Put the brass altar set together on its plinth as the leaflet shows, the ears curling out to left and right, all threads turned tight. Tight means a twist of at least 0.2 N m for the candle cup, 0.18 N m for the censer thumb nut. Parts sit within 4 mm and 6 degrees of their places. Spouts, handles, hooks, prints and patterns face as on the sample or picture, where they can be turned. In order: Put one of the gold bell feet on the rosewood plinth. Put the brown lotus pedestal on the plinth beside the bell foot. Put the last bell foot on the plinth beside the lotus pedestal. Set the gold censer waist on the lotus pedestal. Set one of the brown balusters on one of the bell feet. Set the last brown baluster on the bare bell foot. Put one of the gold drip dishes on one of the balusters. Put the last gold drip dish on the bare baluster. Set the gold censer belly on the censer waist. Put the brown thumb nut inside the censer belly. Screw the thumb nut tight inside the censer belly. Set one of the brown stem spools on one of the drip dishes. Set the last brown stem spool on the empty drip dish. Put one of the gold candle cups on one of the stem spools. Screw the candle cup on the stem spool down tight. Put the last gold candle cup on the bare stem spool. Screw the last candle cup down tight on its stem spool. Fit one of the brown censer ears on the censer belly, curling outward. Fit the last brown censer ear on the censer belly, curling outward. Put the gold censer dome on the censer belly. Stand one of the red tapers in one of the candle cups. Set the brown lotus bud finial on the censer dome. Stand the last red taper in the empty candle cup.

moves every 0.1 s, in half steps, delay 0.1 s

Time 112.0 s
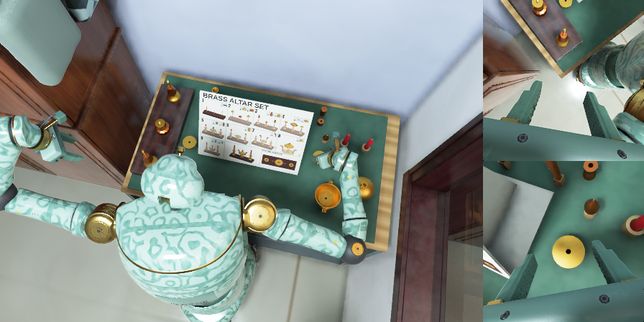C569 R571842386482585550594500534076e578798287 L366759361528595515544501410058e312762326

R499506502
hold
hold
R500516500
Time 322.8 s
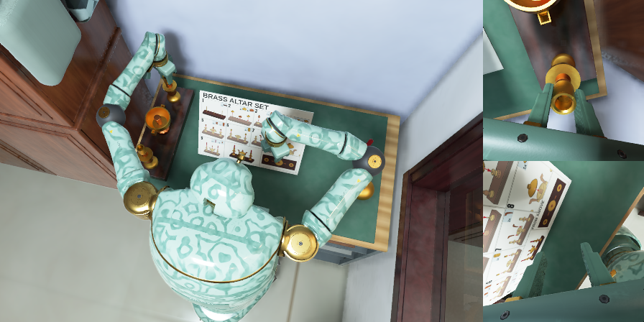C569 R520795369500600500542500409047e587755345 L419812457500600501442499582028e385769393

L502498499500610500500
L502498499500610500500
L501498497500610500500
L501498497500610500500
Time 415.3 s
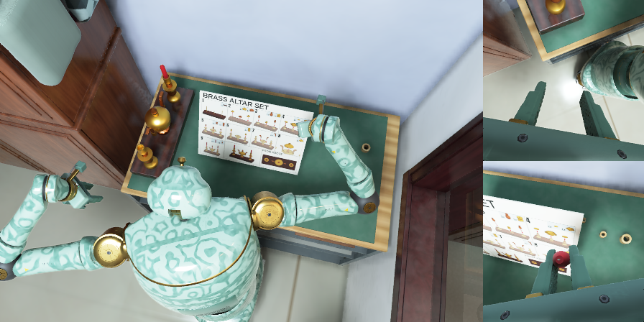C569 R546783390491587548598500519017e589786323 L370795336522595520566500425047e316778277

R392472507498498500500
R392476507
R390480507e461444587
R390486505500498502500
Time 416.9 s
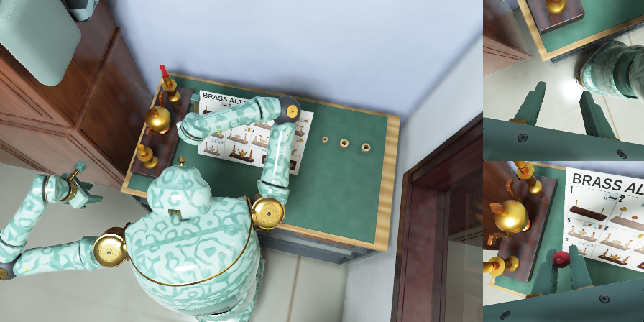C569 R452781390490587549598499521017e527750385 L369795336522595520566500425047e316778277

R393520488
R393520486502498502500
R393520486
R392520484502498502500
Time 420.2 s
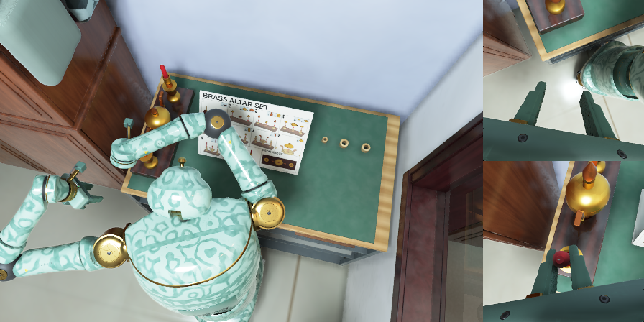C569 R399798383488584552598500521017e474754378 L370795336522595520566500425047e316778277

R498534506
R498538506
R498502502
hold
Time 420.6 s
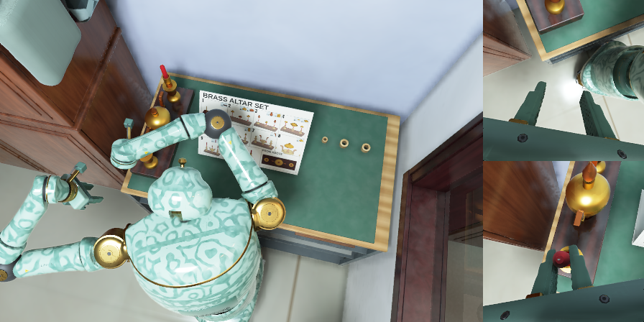C569 R399798383489584553598500521017e474754378 L370795336522595520566500425047e316778277

hold
hold
L500500500
hold
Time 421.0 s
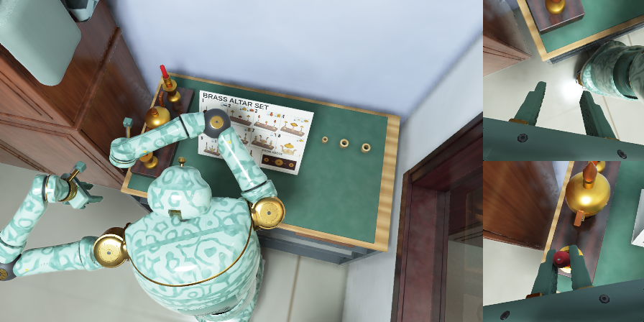C569 R399798383489585552598500521017e474754378 L369795336522595520566500425047e316778277

R500500500
hold
hold
hold
R500500500500500500519
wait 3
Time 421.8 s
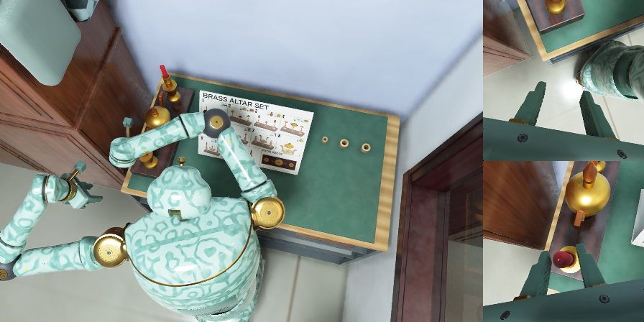C569 R399799383489585552598499521036e473754378 L369795336522595520566500425047e316778277

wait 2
R502484500
R502466500500500502500
R506442498500498502500
R516428497500496500500
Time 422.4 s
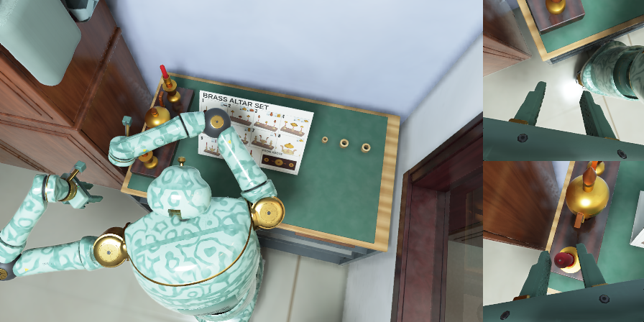C569 R399794383488585552598500521036e475750377 L369795336523595520566500425047e316778277

R546434494500490500500
R576450492500484500500
R588464491500480500500
R580474492500482500500
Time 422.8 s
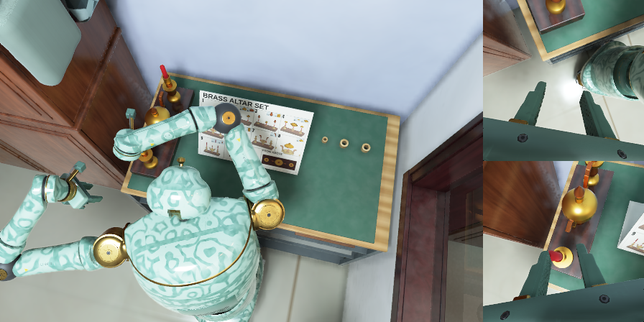C569 R410781382483585551595501530036e490743380 L369795336523595520566500425047e316778277

R558482493500488498500
R538488495498492498500
R520496496
R508500499500498500500
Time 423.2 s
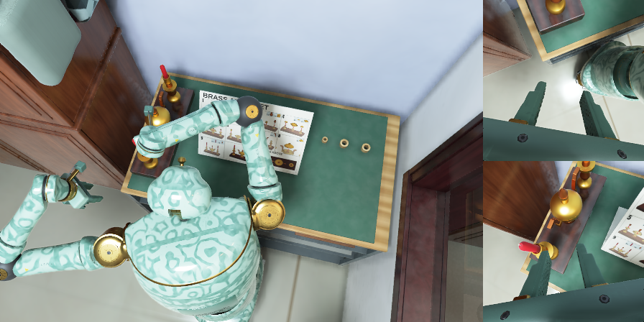C569 R421777381479585549592501539036e499742382 L369795336523595520566500425047e316778277

R502500498
hold
hold
hold
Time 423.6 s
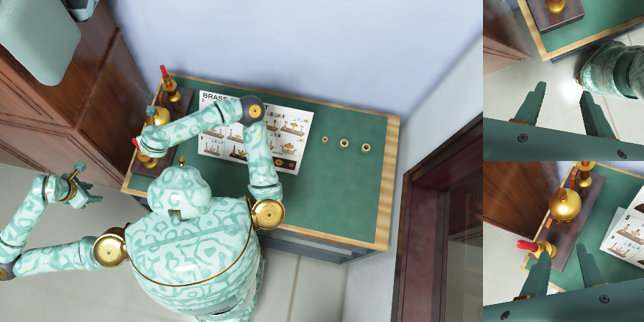C569 R422777381479585549592501539036e500742382 L369795336523595520566500425047e316778277

hold
hold
hold
hold
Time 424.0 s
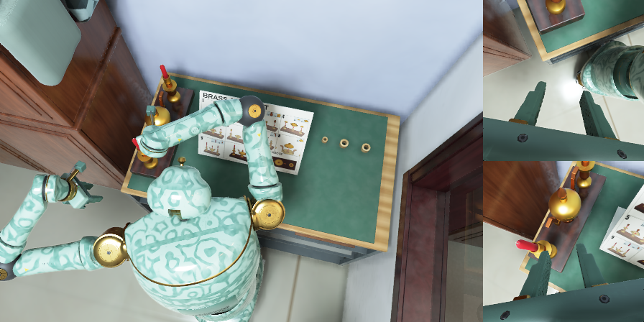C569 R422777381479585549592500539036e500742382 L369795336522595520566500425047e316778277

hold
hold
hold
hold
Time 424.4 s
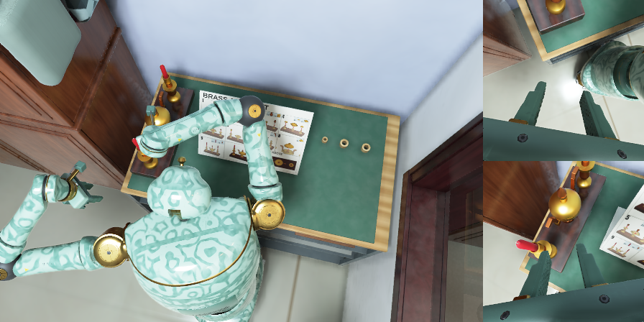C569 R422777381479585549592500539036e500742382 L369795336522595520566500425047e316778277

done
